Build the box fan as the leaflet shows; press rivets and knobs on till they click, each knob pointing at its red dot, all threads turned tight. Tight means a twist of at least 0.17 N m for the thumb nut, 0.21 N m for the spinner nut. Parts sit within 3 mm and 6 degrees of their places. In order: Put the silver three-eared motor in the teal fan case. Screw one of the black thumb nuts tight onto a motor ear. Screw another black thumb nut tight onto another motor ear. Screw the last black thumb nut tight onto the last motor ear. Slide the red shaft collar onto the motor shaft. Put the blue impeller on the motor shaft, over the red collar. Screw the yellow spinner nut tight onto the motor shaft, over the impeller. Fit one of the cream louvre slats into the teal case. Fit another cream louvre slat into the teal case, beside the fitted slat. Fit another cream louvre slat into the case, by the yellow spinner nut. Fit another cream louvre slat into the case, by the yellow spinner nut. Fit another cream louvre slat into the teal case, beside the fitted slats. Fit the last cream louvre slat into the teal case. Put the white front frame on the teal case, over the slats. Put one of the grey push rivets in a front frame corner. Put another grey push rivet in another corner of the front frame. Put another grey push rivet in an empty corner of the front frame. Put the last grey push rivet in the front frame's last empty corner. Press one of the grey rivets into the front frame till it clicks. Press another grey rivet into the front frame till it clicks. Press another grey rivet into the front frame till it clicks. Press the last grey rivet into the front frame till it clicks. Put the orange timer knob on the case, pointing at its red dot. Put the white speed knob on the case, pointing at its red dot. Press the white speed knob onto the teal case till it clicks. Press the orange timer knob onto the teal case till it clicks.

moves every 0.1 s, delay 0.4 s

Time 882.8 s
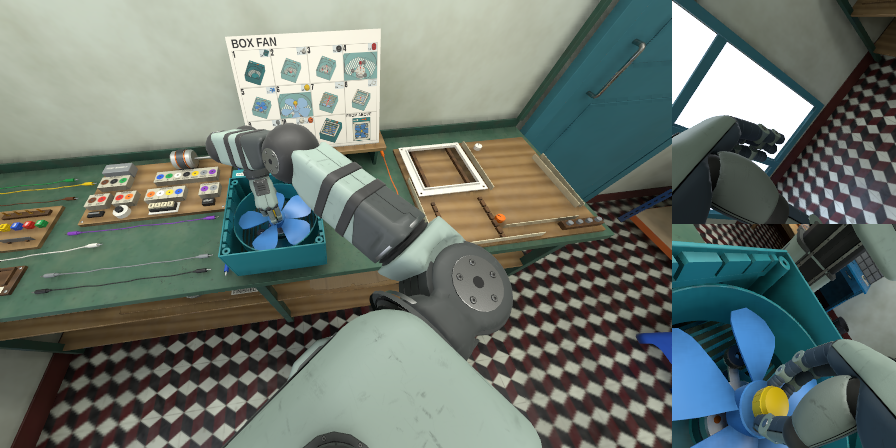C557 R458634345500600500531500405021t512522604i521554604m505556605r492536548e483562322 L377617149500600500600500507080t513510603i518411604m503411605r489410602e408519187 E457557

R501499500501448500500t499497500i500503500m500503500
R502499500501449500500t500495500i500506500m500507500r500499503
R502499500500449500500t500496500i500507501m500507500r500499504
R502500500500449500500i500504501m500504500r500499504
R502500500500449501500t501500500i500500501m501500500r500499505e503475484
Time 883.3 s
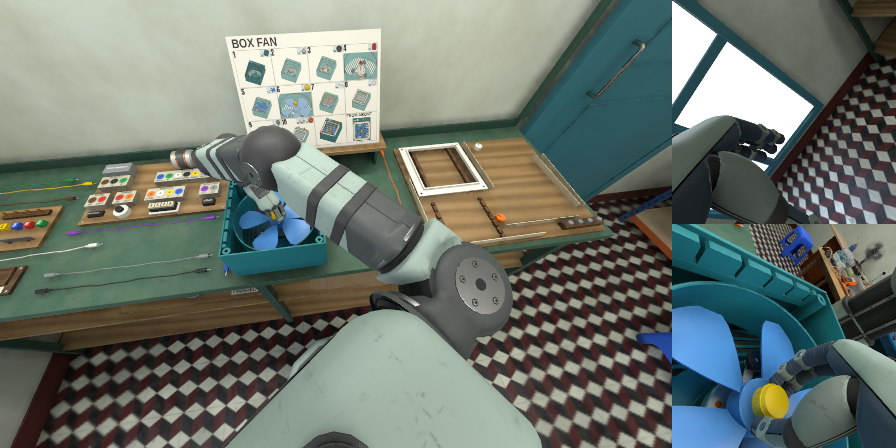C557 R458634345500600500577500436027t512519605i520559605m505558605r492536547e477557314 L378617149500600500600500507080t513510603i518411604m503411605r489410602e408519187 E457557

R502500500501449501500i500498500m500499500r500499504e510476497
R502500500501449500500m500499500r500499504e516477509
R501499501501449500500e520478515
R501499501501448500500
R501499500501448501500
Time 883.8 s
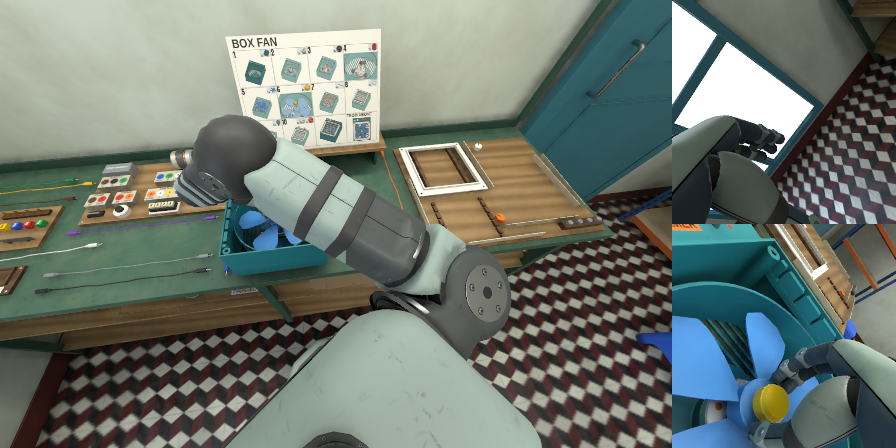C557 R458634345500600499596500528038t512515605i520565606m505565605r492535551e475543300 L378617149500600500600500507080t513510603i518411604m503411605r489410602e408519187 E457557

R501499500500449501500e522479507
R501499500500449500500
R501500501500449500500
R501499501500451501500
R501499501501454501500
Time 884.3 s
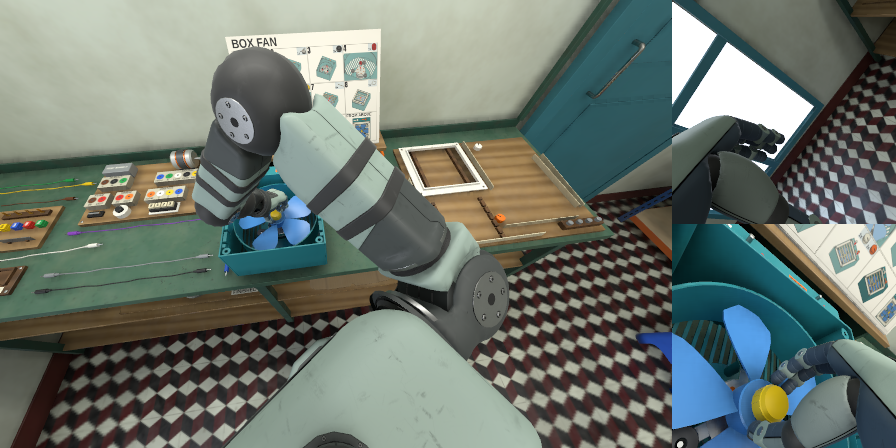C557 R458634345500600500530500595036t513515605i520563606m505564605r492534555e485530304 L378617149500600500600500507080t513510603i518411604m503411605r489410602e408519187 E457557

R501499501501455501500
R502499500500455500500
R501499500500453500500
R501499500501450500500
R501500500501448500500
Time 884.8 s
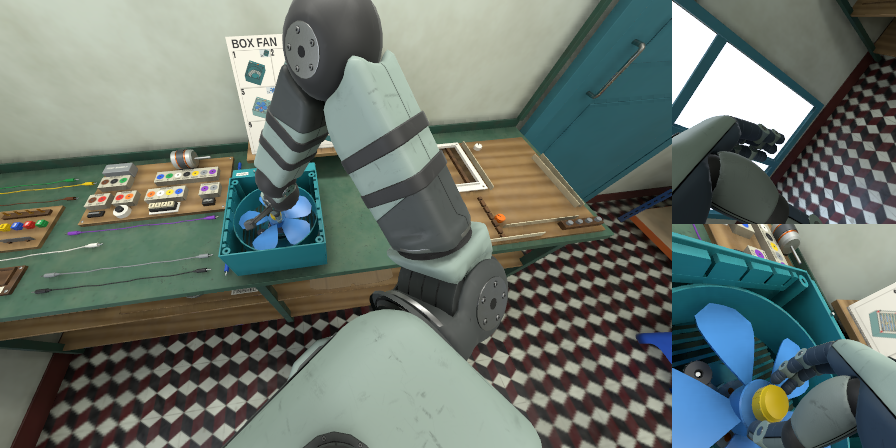C557 R458634345500600500441500581036t513515605i520563606m505564605r492534555e502523316 L377617149500600500600500507080t513510603i518411604m503411605r489410602e408519187 E457557

R501500500500448500500
R501500500500448500500
R502499499500448501500
R502500499500448500500
R502500499500448500500
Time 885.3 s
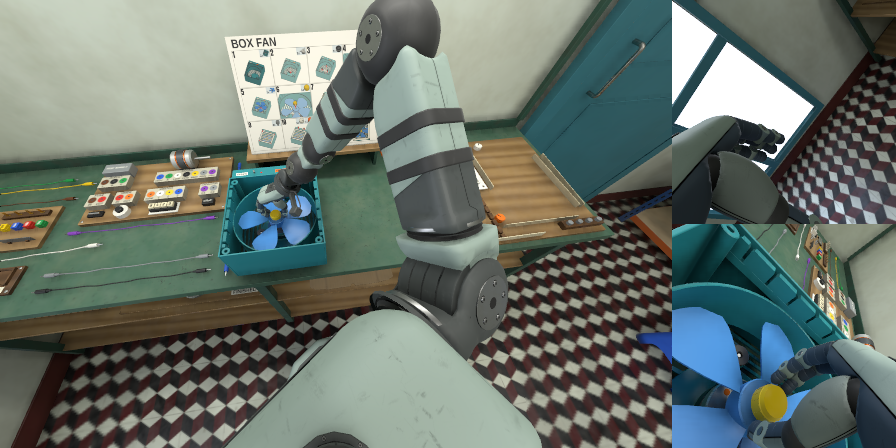C557 R458634345500600500400500504036t513515605i520563606m505564605r492534555e518528329 L377617149500600500600500507080t513510603i518411604m503411605r489410602e408519187 E457557

R502500498500448500500
R502500498501448500500
R502500499500460499500
R501499499500481499500
R502499500
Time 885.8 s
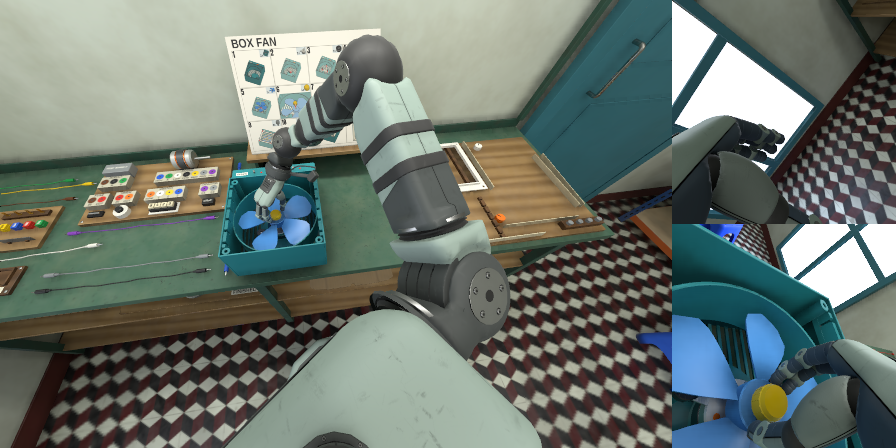C557 R458634345500600500441500419036t513515605i520563606m505564605r492534555e510540334 L377617149500600500600500507080t513510603i518411604m503411605r489410602e408519187 E457557

hold
hold
hold
R501500499500501500500t500502500i500497500m500498500
R501501499t500505500i500494500m500495500
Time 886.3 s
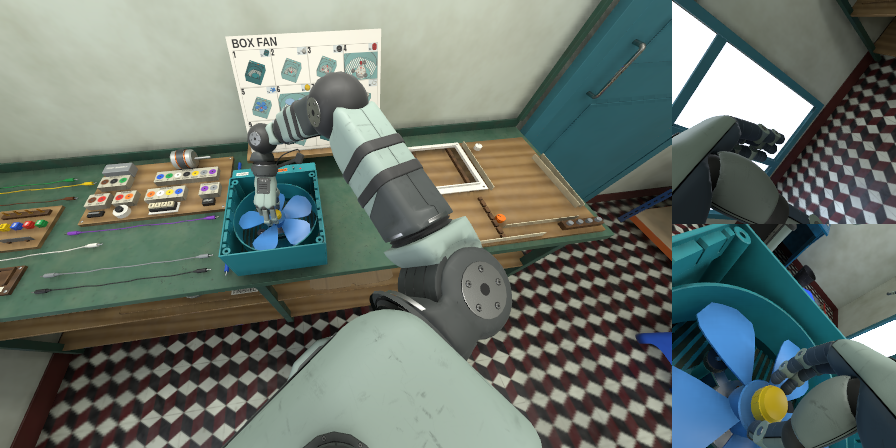C557 R458634345500600500494500400036t513515605i520563606m505564605r492534555e502549333 L378617149500600500600500507080t513510603i518411604m503411605r489410602e408519187 E457557

R501501500500502500500t500505500m500495500
Rt500505500i500495500m500495500
R501500500500502500500t500503499i500498499m500498499
R501500499500506500500t500509498i499495499m500496499r500500499
R501499499500524501500t501515496i499492498m500494498r500500497
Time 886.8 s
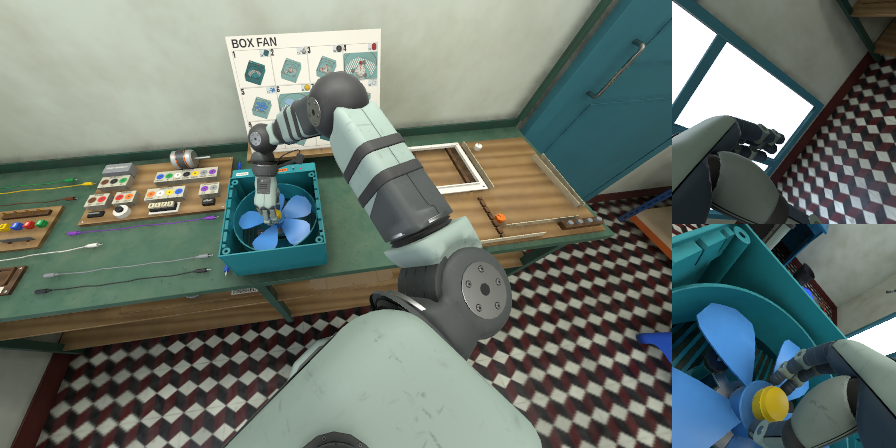C557 R458634345500600500493500400032t513517605i520561606m505562605r492534555e502549333 L377617149500600500600500507080t513510603i518411604m503411605r489410602e408519187 E457557

R501499500500542501500t501516496m500494498
R501499500500551500500t502516496i499492498m500494498e529474501
R501498500500552500500i499491498r500500498
R501498500500552501500r500500498
R500499500500552501500r500500498
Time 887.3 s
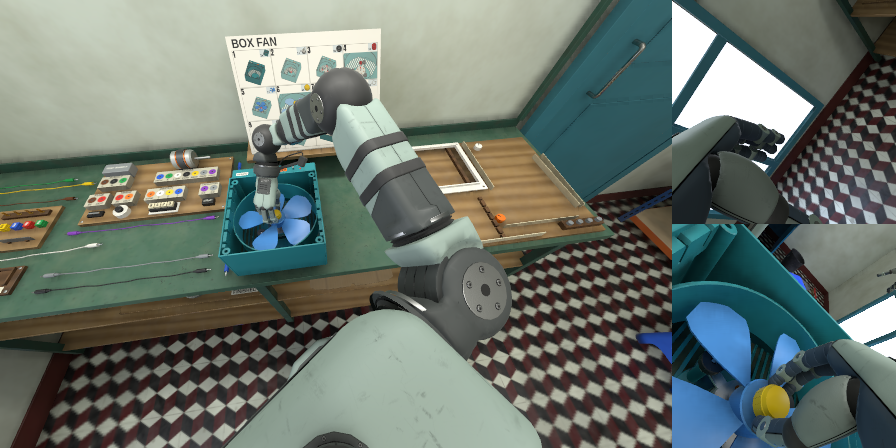C557 R458635345500600500475500403024t512520604i520557605m505557605r492534554e504546333 L377617149500600500600500507080t513510603i518411604m503411605r489410602e408519186 E457557

R500499500500552501500
R500498501500553500500t503515496i498492498r500500498
R500499501500553500500
R500499501500552500500t503514497i498493498r500501498
R501499501500549501500t503513497m500495498e471489479
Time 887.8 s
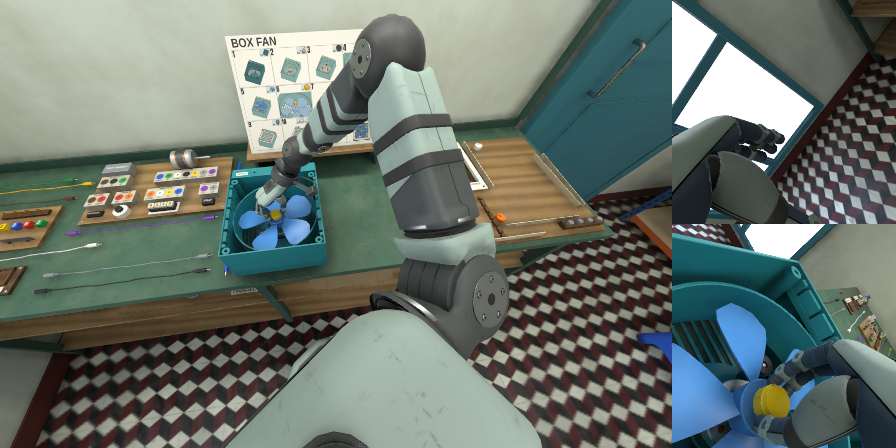C557 R458634345500600500406500466023t512521604i521556605m505557605r492534551e518532332 L377617149500600500600500507080t513510603i518411604m503411605r489410602e408519187 E457557

R501499501500547501500r500501499e465494477
R501500501500546500500t502512497i499493498r500501499
R501500501500546500500t502511497i499494498m500496499
R501500501500548500500r500501499
R501500501500551500500t502513497e467516483
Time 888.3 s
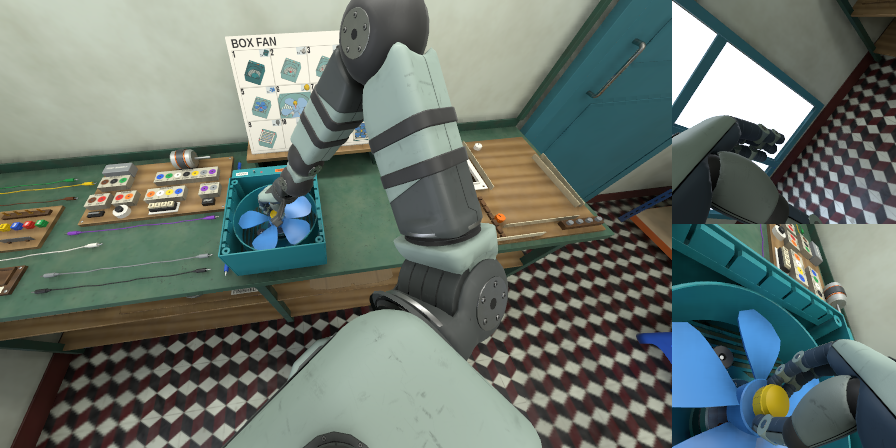C557 R458634345500600499419501559023t513521605i520556606m505557605r492535548e511524323 L377617149500600500600500507080t513510603i518411604m503411605r489410602e408519187 E457557

R502500501500553500500t503516496i498493498m500495498
R502500501500554500500i498492498m500494498
R502500501500554500500
R502500501499554500500i499492498
R502500500499553500500
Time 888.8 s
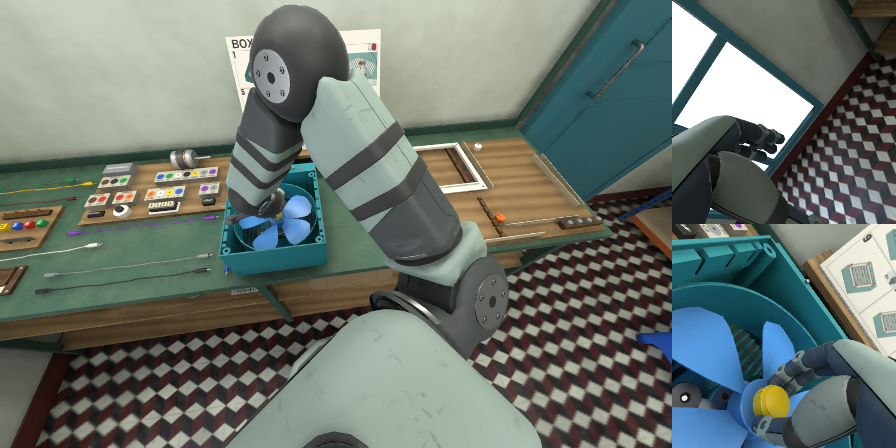C557 R458634346500600500494500600023t512521604i520556605m505557605r492536547e491527310 L377617150500600500600500507080t513510603i518411604m503411605r489410602e408519187 E457557

R503500500499553500500
R503500500499554500500e480537493
R502500500499553500500e482535490
R502499500500552500500
R502499500500552501500e497531509
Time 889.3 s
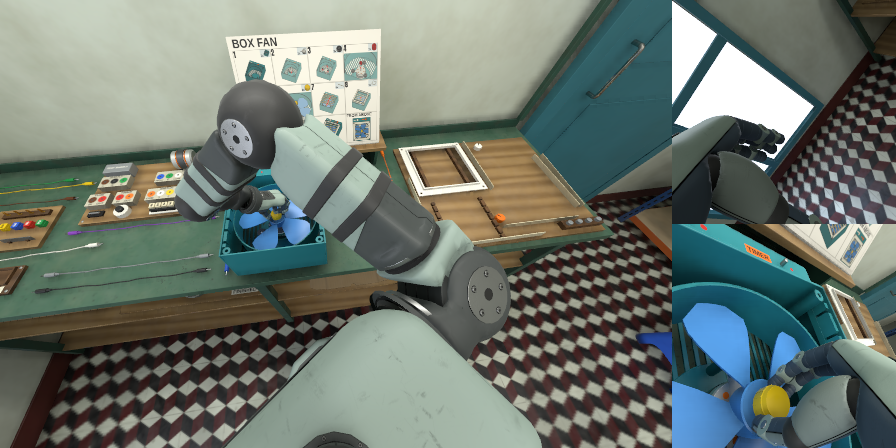C557 R458634346500600500581500559023t512521604i520556605m505556605r492536547e479541308 L378617150500600500600500507080t513510603i518411604m503411605r489410602e408519187 E457557

R501500500499552501500e509518522
R502499500499552500500t502514496i499492498m500495498e518507531
R502499500499542500500
R502499500500522500500t502513496i499493498
hold
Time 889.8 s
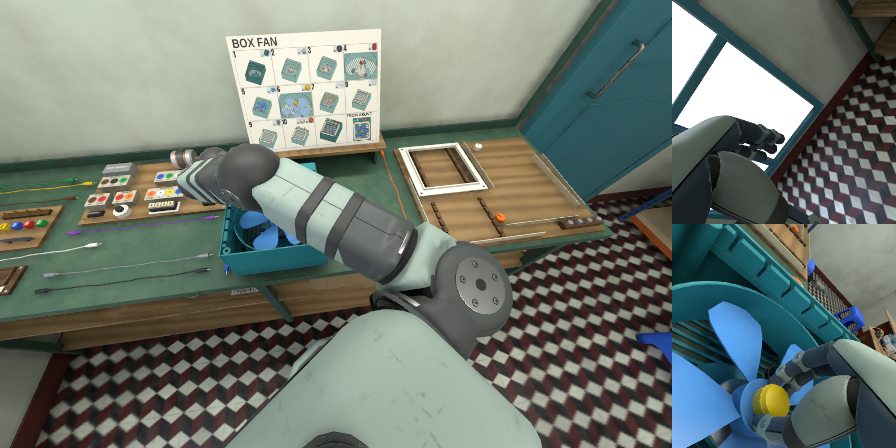C557 R458634345500600501593500464023t513521604i520556605m505556605r492536547e473559307 L378617149500600500600500507080t513510603i518411604m503411605r489410602e409519187 E457557

Rt503515496i498492498m500493498
Ri498491498
hold
hold
R503498499
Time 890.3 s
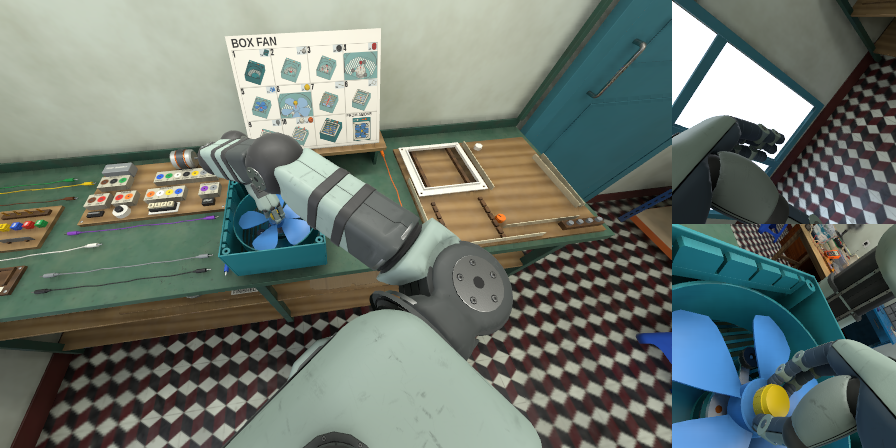C557 R458634345500600500557500418023t513521604i521557605m505557605r492536547e478562317 L378617149500600500600500507080t513510603i518411604m503411605r489410602e408519187 E457557

hold
hold
Rt502513497i499494498m499496498
Rt502512497
Rt501509498i499496499m500497499
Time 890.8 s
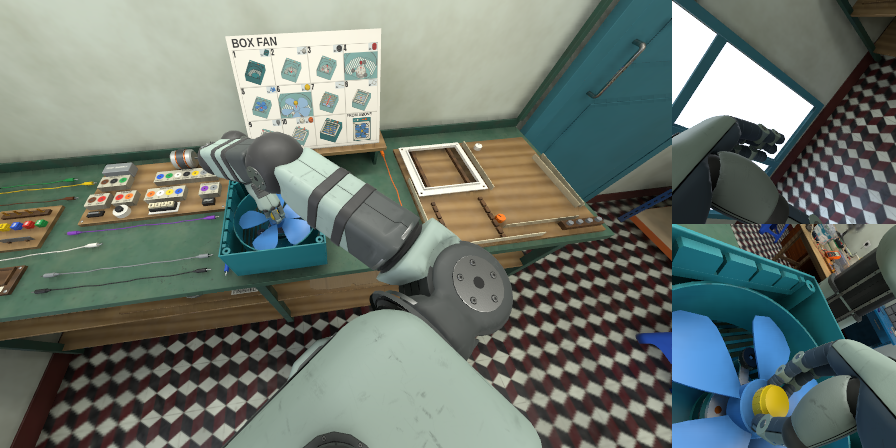C557 R458634345500600500558500418023t513521604i520556605m505556605r492536547e479561317 L378617149500600500600500507080t513510603i518411604m503411605r489410602e409519187 E457557

R502499499500499500500t501504500i500498500m501499500
R502499499500495500500t501500500i500500501m501500500
R502498500500478500500t500499500i500501500m500501500
R502498500500459501500m500501500
R501499499500449501500t500499500i500501500m500501500
R501500499501447500500t500498500i500503500m500502500
R502500500501448500500t500495500i500506500m500505500r500499502
R502499500500448500500t499496500r500498505
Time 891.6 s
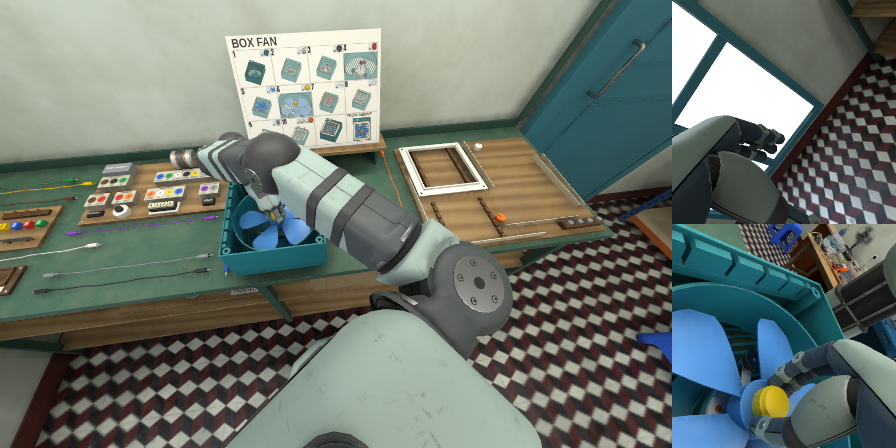C557 R458634345500600500569500428026t514519605i520557606m505558605r492536547e477560314 L378617149500600500600500507080t513510603i518411604m503411605r489410602e408519187 E457557

R502500500500448500500t499498500r500498506
R502500500501448501500r500499505e510472494
R502500500501448501500m500501500r500500504e518475509
R501499501501448500500
R501499501501448500500r500500502e518476502
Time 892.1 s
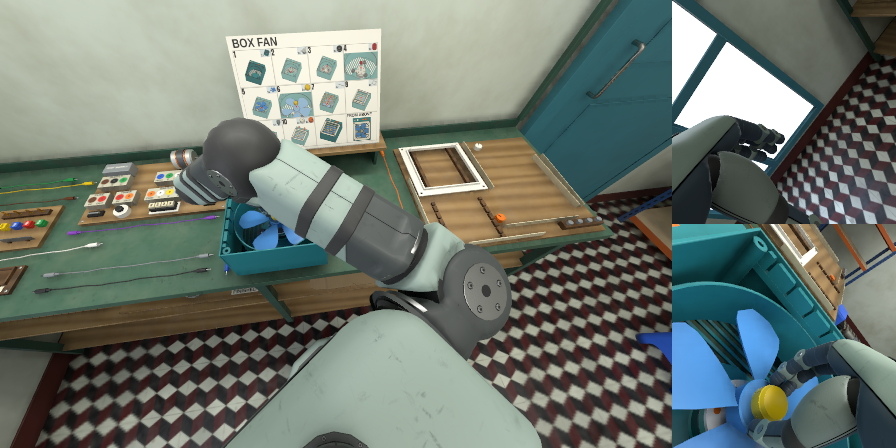C557 R459634345500600499598500518034t513515605i520562606m505562605r492535549e475546302 L378617149500600500600500507080t513510603i518411604m503411605r489410602e409519187 E457557

R501499500501448500500
R501499500500448501500
R501499500500448501500
R501499500500450501500
R502499501501453500500
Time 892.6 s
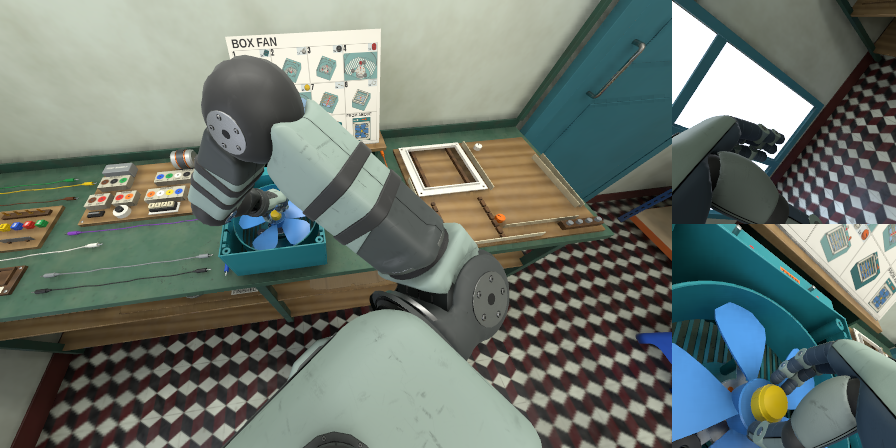C557 R459634345500600500539500592036t513515605i520564606m505564605r492534555e483531302 L378617149500600500600500507080t513510603i518411604m503411605r489410602e408519187 E457557

R502499501501454500500
R501499501500454500500
R501499501500453501500
R501499500500450501500
R501499500501447500500
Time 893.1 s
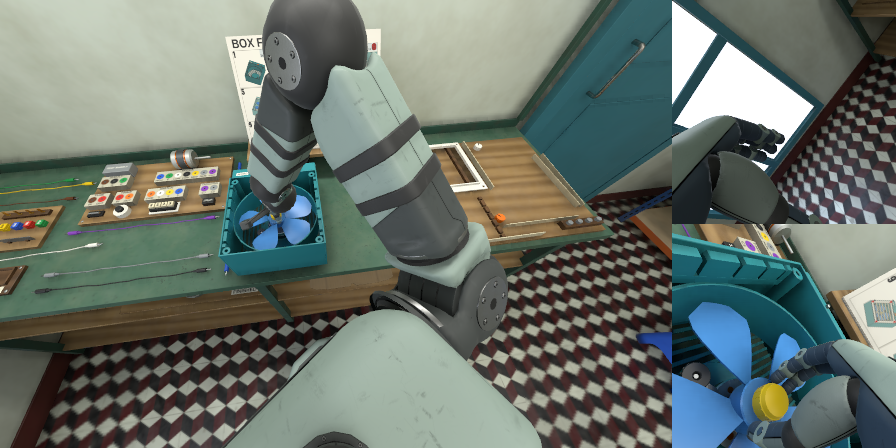C557 R458634345500600500448500585036t513515605i520564606m505564605r492534555e498522312 L377617150500600500600500507080t513510603i518411604m503411605r489410602e408519187 E457557

R501499500501447500500
R501500499500447500500
R501500499500447500500
R501500500500447500500
R501500499500447500500
